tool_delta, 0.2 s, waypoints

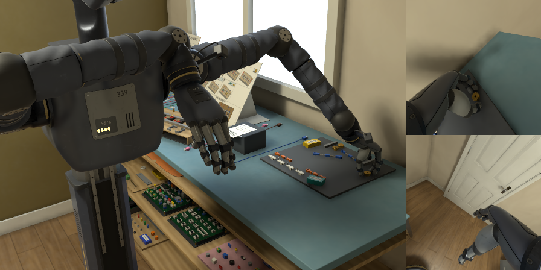R -1 376 778, 0 100 0, 53 0 -85, 96, tips 15 -12 123, 21 106 124, 4 106 125, -13 107 122, -28 104 102. L 503 719 1306, 0 100 0, -94 0 -35, 30, tips 15 -24 124, 24 -70 126, 6 -70 125, -10 -40 66, -21 -39 60. Base. Camera 1544, -2 40 92, 100 5 0

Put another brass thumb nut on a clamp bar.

R500500500t500500500 L500499502500500500498t500498500i500503500m500503500r500500499l500500500 B501500500
